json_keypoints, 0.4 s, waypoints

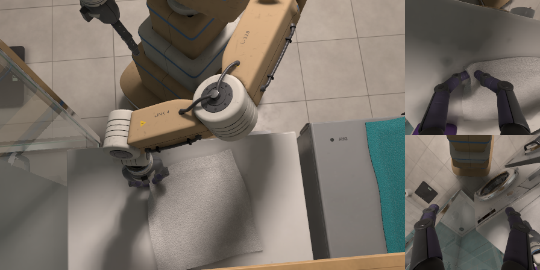R 283 25 1068, 0 0 -100, 0 100 0, 126, tips 0 -74 146, 0 74 147. L 471 281 869, 8 13 -99, -84 54 0, 6, tips 0 11 146, 0 -12 147. Camera 495 472 1935, -18 -15 -97, -65 76 0
{"right": {"points": [283.0, 25.5, 1187.9, 282.7, -47.8, 1068.0, 282.7, 98.3, 1067.8], "thumb": [0.0, -74.4, 146.1], "index": [0.0, 73.6, 146.7]}, "left": {"points": [461.5, 265.5, 987.4, 460.4, 288.1, 868.8, 482.3, 274.0, 868.8], "thumb": [0.0, 10.9, 146.0], "index": [0.0, -11.7, 147.4]}}

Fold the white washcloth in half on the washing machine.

{"right": {"points": [283.2, 25.4, 1187.8, 283.1, -47.7, 1067.9, 283.0, 98.4, 1067.7]}, "left": {"points": [457.9, 267.8, 985.8, 459.6, 288.5, 867.2, 476.4, 277.7, 867.3], "thumb": [0.0, -3.0, 140.5], "index": [0.0, 9.0, 138.0]}}
